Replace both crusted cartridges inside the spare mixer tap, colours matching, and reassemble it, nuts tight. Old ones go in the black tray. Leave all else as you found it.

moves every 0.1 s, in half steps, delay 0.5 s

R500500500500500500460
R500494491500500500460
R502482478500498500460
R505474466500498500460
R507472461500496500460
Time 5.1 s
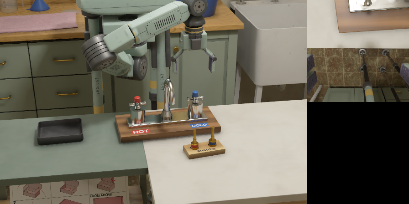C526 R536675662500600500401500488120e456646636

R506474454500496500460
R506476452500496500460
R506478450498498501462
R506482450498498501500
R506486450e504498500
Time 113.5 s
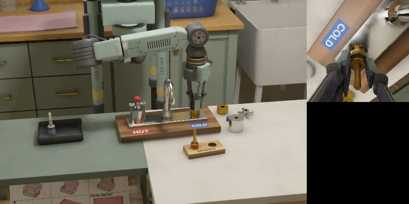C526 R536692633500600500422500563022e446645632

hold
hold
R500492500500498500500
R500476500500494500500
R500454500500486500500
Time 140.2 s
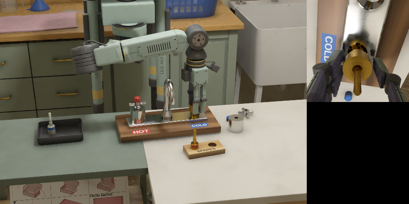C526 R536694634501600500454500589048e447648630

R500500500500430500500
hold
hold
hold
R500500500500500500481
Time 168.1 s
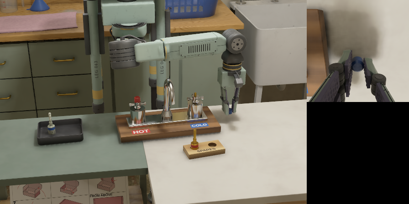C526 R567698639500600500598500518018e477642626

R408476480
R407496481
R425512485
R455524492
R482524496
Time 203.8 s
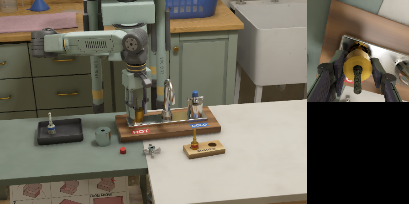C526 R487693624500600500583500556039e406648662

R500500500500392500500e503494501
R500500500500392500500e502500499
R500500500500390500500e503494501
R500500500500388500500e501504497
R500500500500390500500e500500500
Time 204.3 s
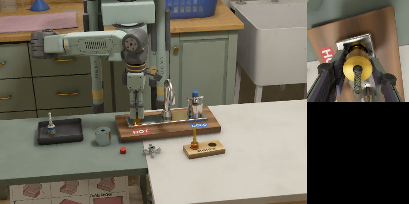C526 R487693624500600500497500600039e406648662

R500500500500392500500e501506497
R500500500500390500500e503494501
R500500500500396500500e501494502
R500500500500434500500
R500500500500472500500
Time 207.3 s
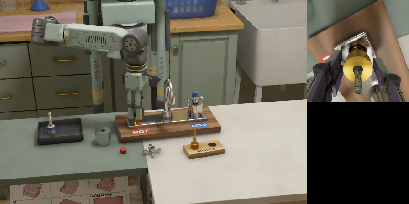C526 R487693624500600500537500593048e407637667

R500500500500608500500e499496503
R500500500500610500500e498508496
R500500500500612500500e499496503
R500500500500610500500e500502500
R500500500498610501500e500500500
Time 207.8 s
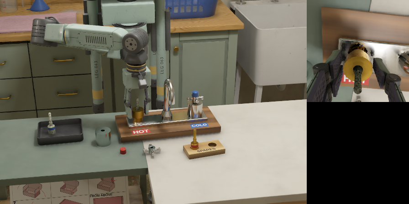C526 R487693624500600500598500519048e407638667

R500500500500602500500e498510496
R500500500500568500500
R500500500500526500500
hold
hold
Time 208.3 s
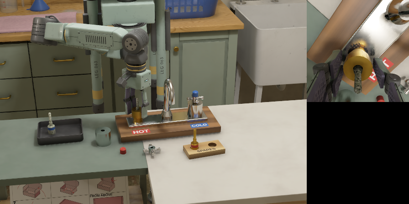C526 R487693624500600500569500428048e407637667

R500500500500498500486
hold
hold
hold
hold
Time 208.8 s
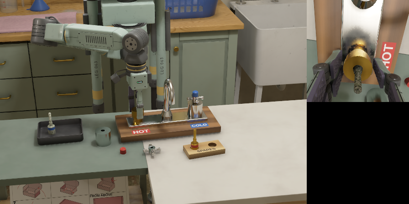C526 R487693624500600500527500404048e407638667

hold
R500500500500500500493
R500500500500500500504
R500500500500494500500
R500500500500456500500e495530487
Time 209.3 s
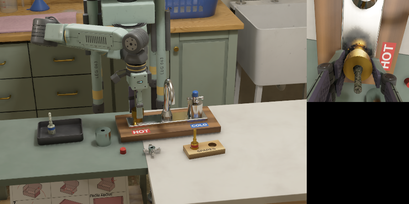C526 R487693624500600500527500404039e407638667

R500500500500414500500
R500500500500396500500
R500500500500392500500
R500500500500390500500e499516494
R500500500500388500500e500500500
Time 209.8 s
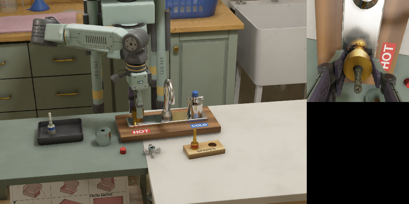C526 R487693624500600500532500405039e407638667

R500500500500390500500e502490504
R500500500501390502500
R500500500501390502500e501502497
R500500500500388500500e501506497
R500500500500390500500e500490504
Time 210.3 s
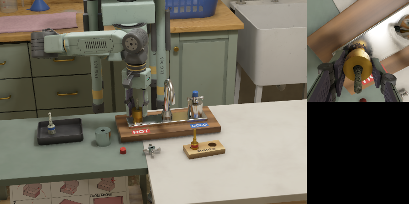C526 R487693624500600500596500470039e406648662

R500500500500392500500e502500499
R500500500500388500500e500490504
R500500500501388502500
R500500500500388500500e501494502
R500500500500390500500e500502500
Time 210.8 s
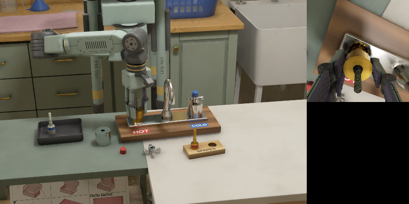C526 R487693624500600500577500564039e406648662

R500500500500390500500e500490504
R500500500500390500500e500500500
R500500500500390500500e501494502
R500500500500390500500e501506497
R500500500500392500500e501504497
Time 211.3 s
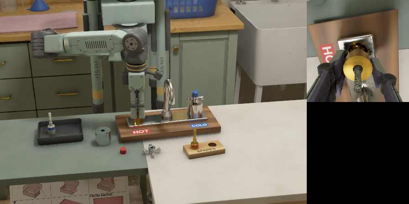C526 R487693624500600500488500599039e406647662

R500500500501388502500e500506496
R500500500500390500500e499496503
R500500500500396500500e501496502
R500500500501432502500
hold
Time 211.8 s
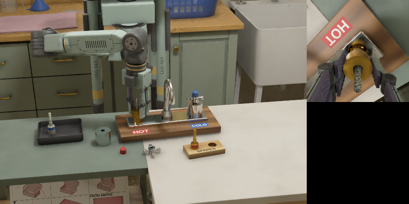C526 R487693624500600500410500544039e406647663

R500500500500496500500
hold
hold
R500500500498500501510
R500500500498500501509
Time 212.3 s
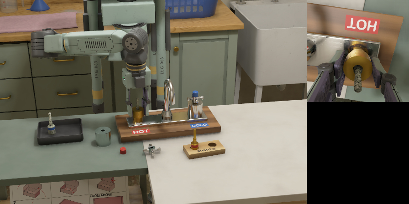C526 R487693624500600500405500468039e406647662

hold
hold
R500500500500508500500
R500500500500544500500
R500500500500584500500
R500500500500606500500e502450521
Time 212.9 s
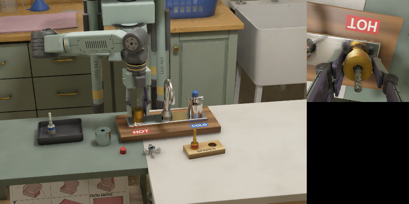C526 R487693624500600500406500467047e406648662

R499500498499612498500
R500500500499610498500e502478512
R500500500500608500500e501490506
R500500500500608500500e498500501
R500500500500608500500e498500501
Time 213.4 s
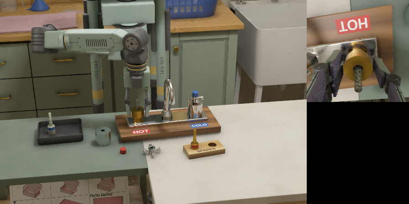C526 R487693624500600500400500507048e406644664

R500500500499610498500e497506499
R500500500500610500500e497496504
R500500500500610500500e499502498
R500500500500610500500e501496502
R500500500499612498500e499500503
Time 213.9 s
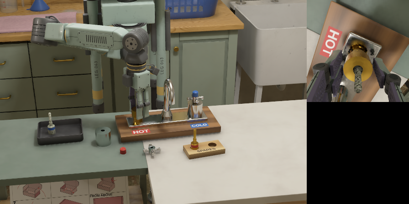C526 R487693624500600500451500587048e407637667

R500500500500608500500e497506499
R500500500500610500500e499502498
R500500500500612500500e500500500
R500500500500610500500e499496503
R500500500500610500500e498508496
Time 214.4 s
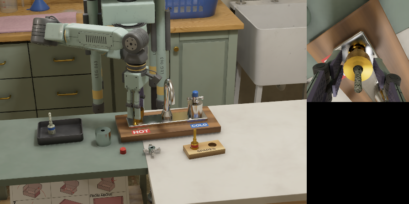C526 R487693624500600500547500589048e407637667

R500500500500610500500e501496502
R500500500500612500500e500502500
R500500500498612501500e500498500
R500500500498608501500e498506496
R500500500500612500500e501496502
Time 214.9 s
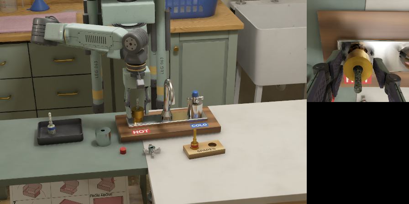C526 R487693624500600500600500510048e407637667

R500500500500604500500e501504497
R500500500500566500500
R500500500500526500500
R500500500500504500500
hold
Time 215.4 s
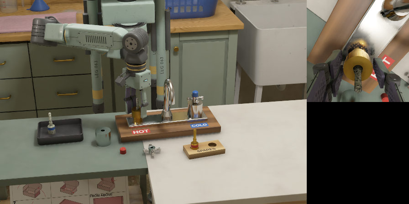C526 R487693624500600500562500422048e407638667

R500500500500500500486
hold
hold
hold
hold
hold
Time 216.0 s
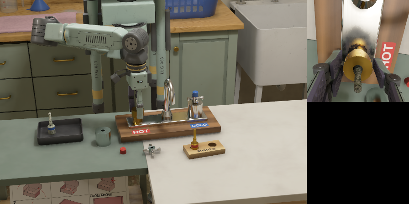C526 R487693624500600500527500404048e407637667

R500500500500492500493
R500500500500456500504
R500500500500416500500e494546480
R500498500500394500500
R500498500500388500500
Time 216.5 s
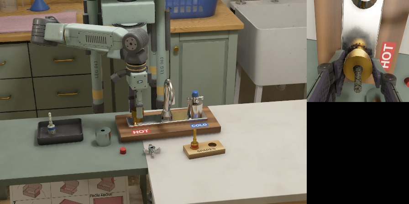C526 R487693624500600500527500404039e407637667

R500498500500390500500e500512496
R500498500500388500500e502500499
R500498500500390500500e503494501
R500498500501390502500
R500498500501390502500e502496499
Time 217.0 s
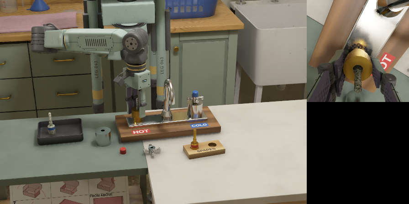C526 R487693624500600500570500429039e406645663

R500496500501388502500e501500497
R500496500500392500500e502488504
R500496500500390500500
R500496500500388500500e501492502
R500496500500388500500e502498499
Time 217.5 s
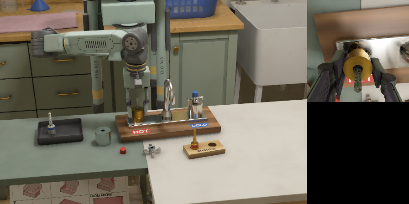C526 R487693624500600500598500519039e406648662

R498496501500388500500e502490504
R500496500500390500500e500500500
R500496500500390500500e502488504
R500496500500390500500
R500496500498390501500e501494502
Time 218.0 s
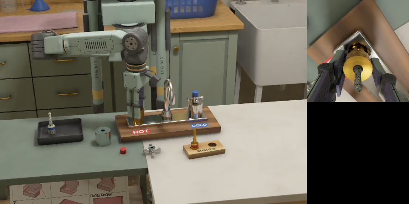C526 R487693624500600500537500593039e406648662

R499496498500388500500e502498499
R499496498500390500500e500488504
R499496498500388500500e501504497
R500496500498390501500e501494502
R500496500498398501500e502500499
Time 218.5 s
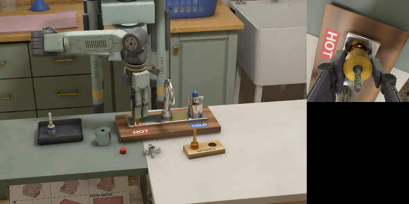C526 R487693624500600500442500582039e406648662

R500498500500436500500
R500500500500474500500
hold
R500500500
R500498500
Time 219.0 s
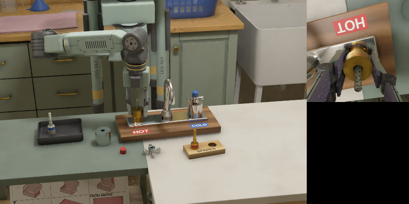C526 R487693624500600500400500495039e406647662

R500484500
R500466500
R500452500
R500442500
R493432499
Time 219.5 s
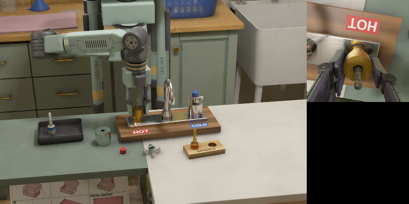C526 R487692624500600499406500467039e406648662

R482426500
R449446502502502499500e482466548
R415478501503504501500e461476577
R397510501e451508579
R402536501500502500500e453522579
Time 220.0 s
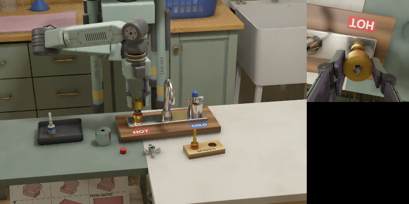C526 R487683624500600499406500467039e407644662

R420564501e462518574
R437584501499502503500e469530554
R458602502499502503500e475546533
R477604499500502500500
R489594501500502500500
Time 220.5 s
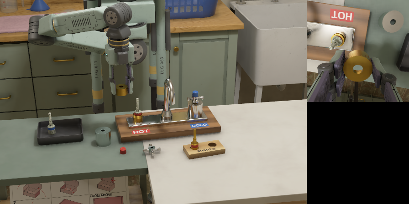C526 R469674625501600500405501469039e399641679

R496576500
R500550500
R502532499
R500512500
hold
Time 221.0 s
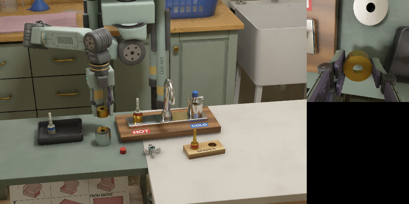C526 R457695625500600500405500470039e394649688

hold
R500500500
hold
hold
hold
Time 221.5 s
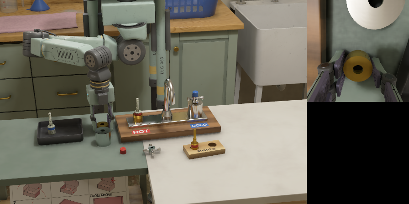C526 R456707625500600500404500471039e392655688

R500500500500500500513
hold
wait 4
R500496500
R500482500
R500460500
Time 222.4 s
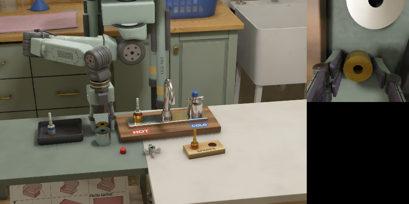C526 R456708625500600500404500471052e392655688

R503430501
R509408500
R520396499
R538398499
R561412500e536436461
R583432500e544436450
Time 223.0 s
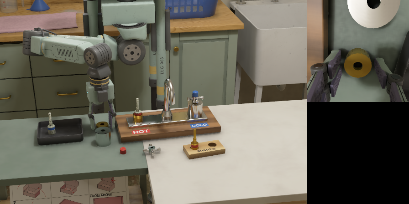C526 R456704625500600500404500471052e392653688

R601460499e552446439
R600490498e549464438
R585524499e538482447
R556552500
R527574500
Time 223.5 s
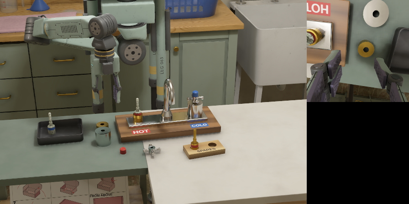C526 R466677625500600500404500471052e401636680

R506578499
R498560501
R498536501
hold
R500504500
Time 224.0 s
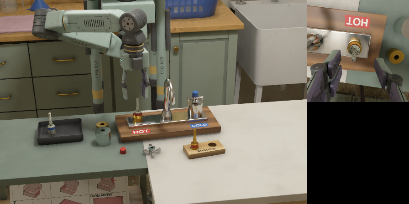C526 R487681624499600500404499471052e409633667

R500500500
hold
R500500500500500500460
R500500500500500500460
R500500500500500500460
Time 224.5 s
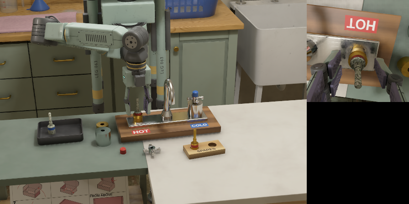C526 R487692624500600500404500471052e407637666

hold
hold
hold
hold
hold
hold
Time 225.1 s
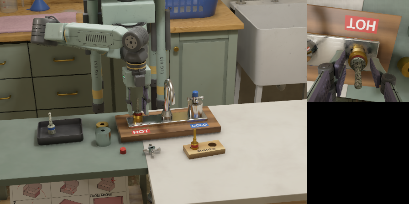C526 R487692624500600500404500471034e407637666

hold
R500494500
R500482500
R500470500
R500458500
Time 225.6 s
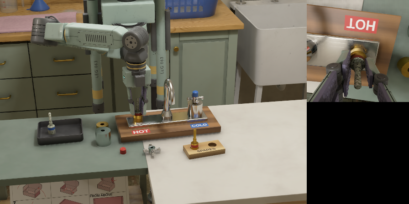C526 R487692624500600500404500471022e407637666

R496448500498502501500e504474512
R481438498498508501500e500470522
R455422496498514501500e490476537
R419434495498518501500e471492558
R395456493498520501500e458506571
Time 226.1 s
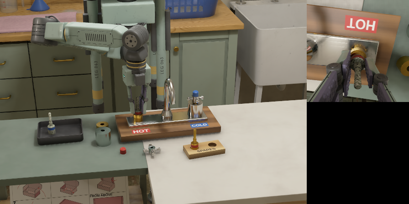C526 R487690624500600501404500470022e407637667

R384476493500520500500e455520573
R382480494500520500500e459522573
R383484495499522498500e466518574
R383486495500522500500e471518569
R385488495500520500500e476518562
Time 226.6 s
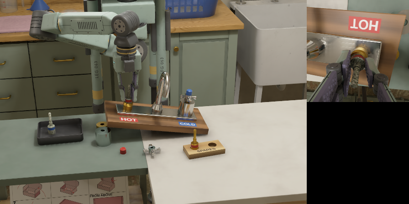C526 R474678624500600500402500480022e403634677

R389500494500520500500e479520556
R399524496500522500500e482526548
R420546498500520500500e484532538
R455554496501514502500e489526522
R478558498502510504500e492524511
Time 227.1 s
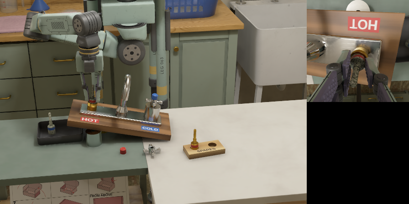C526 R447678622500600500400500494022e395639691

R487556497e495518507
Re496516505
hold
hold
R492536497
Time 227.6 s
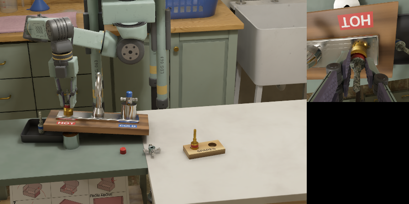C526 R429683622502600499400502509023e391646701

R493524499
R496514500
R497504499
R498496501
R498492501
R498492501
hold
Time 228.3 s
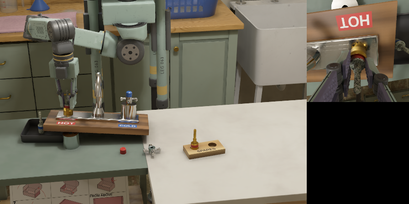C526 R429683622500600498400500510022e392645702

hold
hold
R498500501
R499504503
R499506503
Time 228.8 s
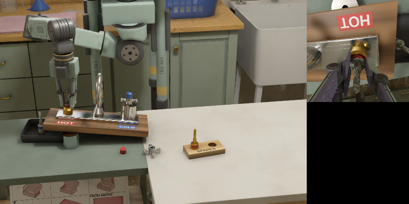C526 R429682622499600500401499510022e392644701

R498508501
hold
R500508500
hold
hold
R500488500500500500500
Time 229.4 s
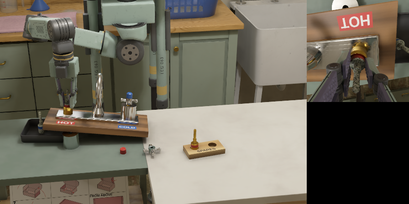C526 R429682622500600499401500510022e392645702

hold
hold
R498494501
R500488500
hold
hold
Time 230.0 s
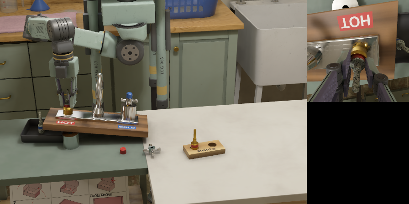C526 R429682622500600499401500511022e392645701

hold
hold
R498500501500500500524
hold
hold
